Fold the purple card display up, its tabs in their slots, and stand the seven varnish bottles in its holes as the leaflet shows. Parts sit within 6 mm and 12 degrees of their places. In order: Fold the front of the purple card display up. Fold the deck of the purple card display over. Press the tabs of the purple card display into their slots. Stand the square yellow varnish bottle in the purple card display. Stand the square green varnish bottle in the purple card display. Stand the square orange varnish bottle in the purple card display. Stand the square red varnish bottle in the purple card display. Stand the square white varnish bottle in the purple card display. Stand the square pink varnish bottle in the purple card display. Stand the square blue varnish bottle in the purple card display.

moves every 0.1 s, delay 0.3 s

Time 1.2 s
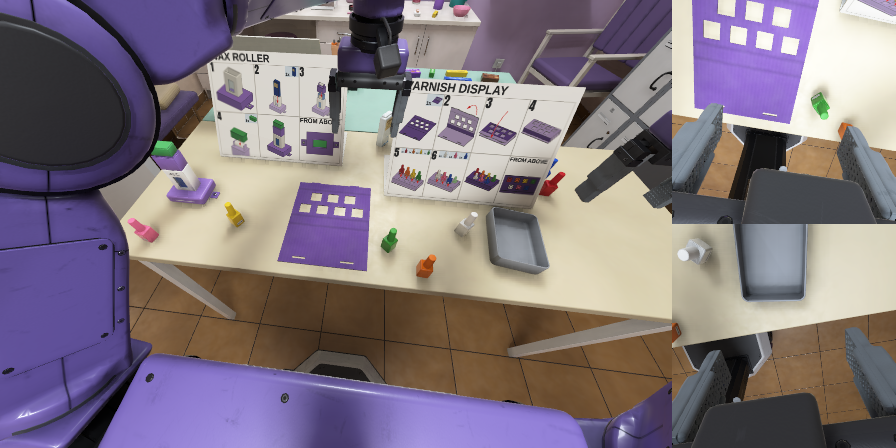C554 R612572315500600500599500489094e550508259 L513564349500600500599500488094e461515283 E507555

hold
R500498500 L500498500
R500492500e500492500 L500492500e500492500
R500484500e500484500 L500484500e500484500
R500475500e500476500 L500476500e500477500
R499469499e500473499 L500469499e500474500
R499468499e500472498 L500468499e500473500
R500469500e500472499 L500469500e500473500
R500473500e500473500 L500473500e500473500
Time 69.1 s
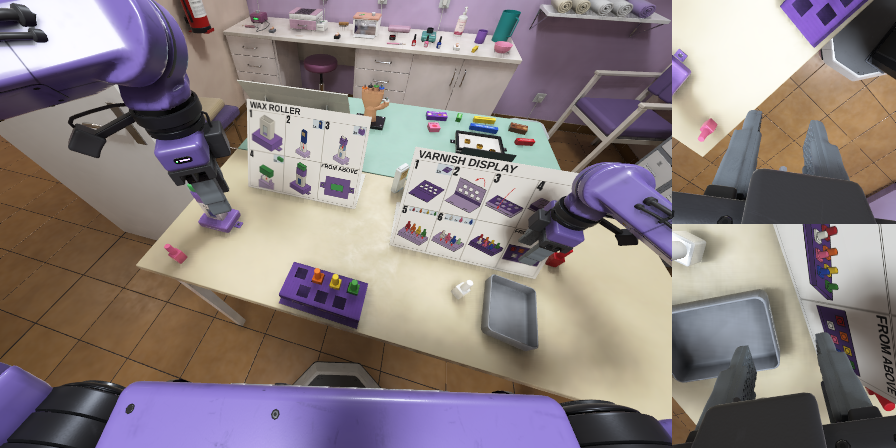C552 R606627334500600500533501594050e633577254 L445574312500600500543500410036e386529253 E496552

E354467
E368470
E393475
E426483
hold
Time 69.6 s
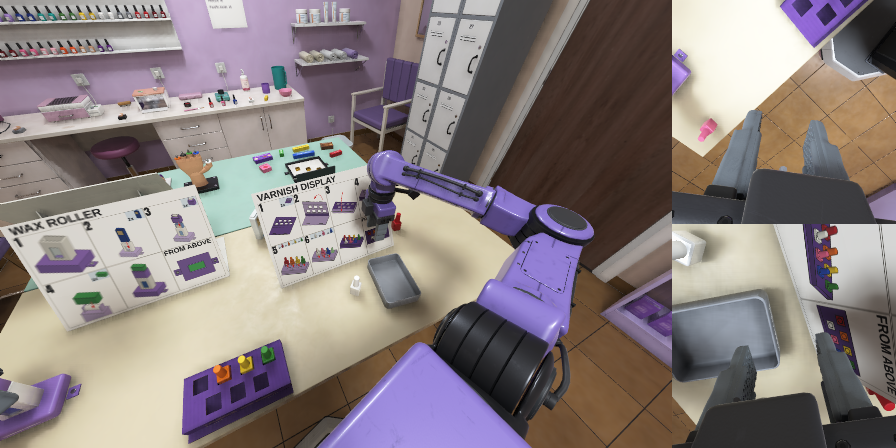C543 R519630376500600500466501594050e590580332 L408577257500600500590500457036e399532174 E457543

hold
hold
hold
hold
hold
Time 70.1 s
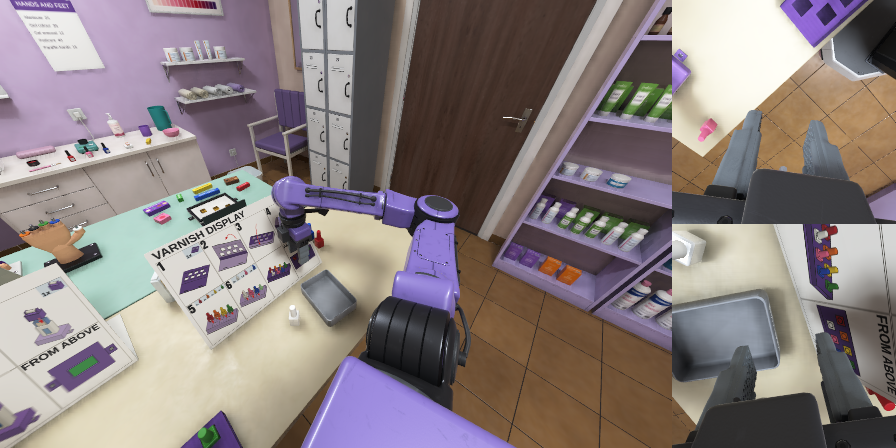C539 R472631374500600500438501578050e553581355 L404578225500600500599500488036e423533144 E438539

hold
R507501508
R516502516e507525495
R527504528e513531491
R534506536e515523490
R536507544e513511492
R533507549e507502496
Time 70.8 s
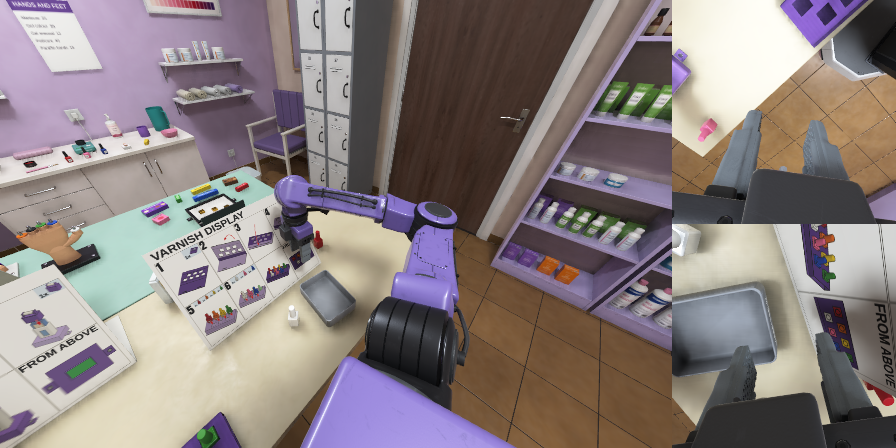C539 R474631377500600500437500578050e554585354 L404579225500600500599500489036e423533144 E438539

R523507554e496488504
R512507557e486472510
R500507559501499500500e473450516
R492507559e459436516
R488510555502500500500e447441514
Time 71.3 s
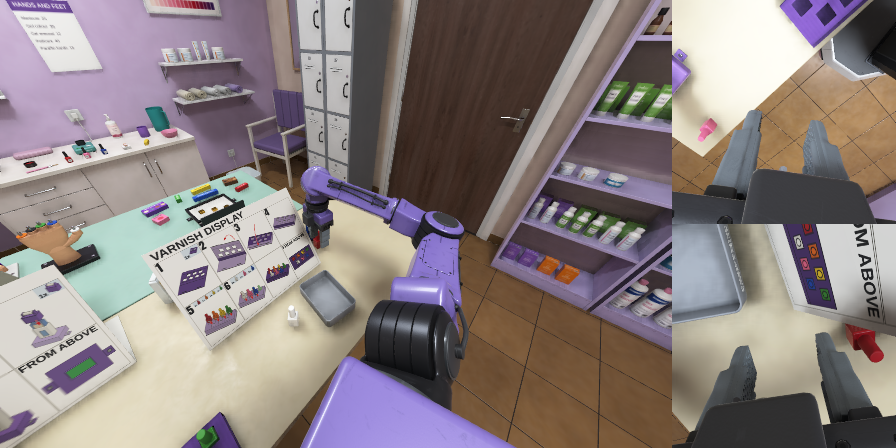C539 R486634396500600499437501578050e557590352 L404578225500600500599500489036e423533144 E438539

R486513548
R488519533
R491522520
R496517509
R498509504
